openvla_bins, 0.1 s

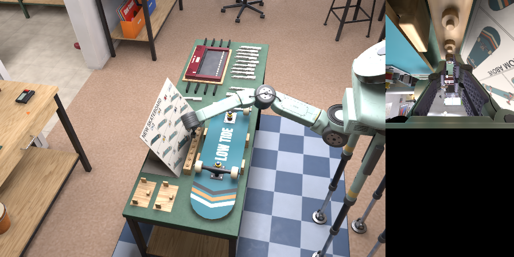R 38 -39 1786, 21 -2 98, -97 -13 20, 12. Base. Camera 1346, -7 -69 -72

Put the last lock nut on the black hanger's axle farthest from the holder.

128 126 126 128 128 128 1 128 128 128
